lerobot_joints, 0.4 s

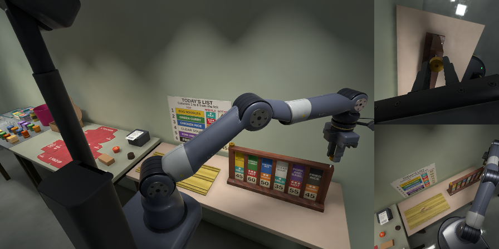R joints 51 65 23 0 91 -169, 469 -512 260, 0 -1 -100, -88 -47 1, 25. Torso joints 528. Base. Camera -293 -367 764, 75 48 -46, 49 -87 -11
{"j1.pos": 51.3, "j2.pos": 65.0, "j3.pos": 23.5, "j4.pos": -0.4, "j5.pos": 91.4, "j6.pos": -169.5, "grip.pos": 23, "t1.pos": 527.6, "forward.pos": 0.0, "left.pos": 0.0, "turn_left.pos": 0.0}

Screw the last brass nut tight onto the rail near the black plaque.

{"j1.pos": 51.2, "j2.pos": 65.1, "j3.pos": 25.2, "j4.pos": -0.4, "j5.pos": 89.6, "j6.pos": -169.4, "grip.pos": 0, "t1.pos": 527.6, "forward.pos": 0.0, "left.pos": 0.0, "turn_left.pos": 0.0}
